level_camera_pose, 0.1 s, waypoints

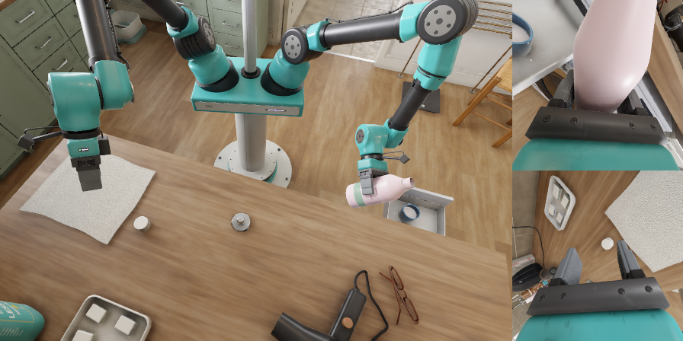R -379 546 309, -6 82 -57, -49 47 74, 58. L 388 810 407, 0 35 -94, -83 -52 -19, 62. Camera 913, 0 86 52, 100 0 0
R405636327494582443451547574058 L597702352500535406417448481062

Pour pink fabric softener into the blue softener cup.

L596699352499528404411456488052
